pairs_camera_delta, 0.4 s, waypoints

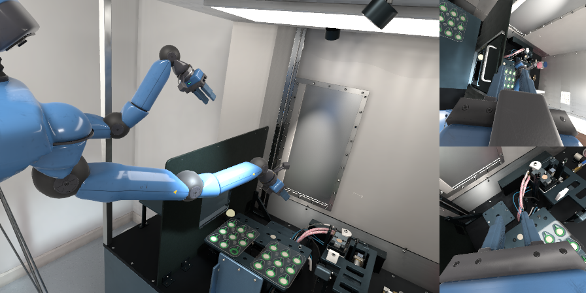R 277 210 1193, 57 58 58, 45 37 -81, 33. L -43 -194 1102, 62 60 51, 75 -25 -62, 30. Camera 1731, 13 -93 -35

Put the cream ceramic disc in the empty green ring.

R: position x=-12 y=+89 z=+34 | L: position x=-13 y=+90 z=+34
